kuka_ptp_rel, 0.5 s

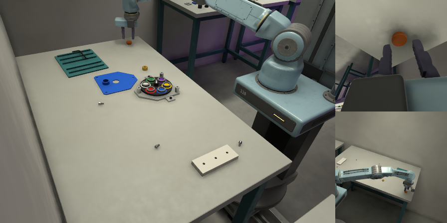R joints 67 70 24 41 -49 86 -136, 416 -613 42, 0 0 -100, 87 -49 0, 35. Torso joints 531. Base. Camera 924 502 543, -44 -65 -62, -85 52 6

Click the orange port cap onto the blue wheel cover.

PTP_REL {A1 0.29, A2 0.03, A3 0.02, A4 0.92, A5 0.19, A6 -1.17, A7 0.83}
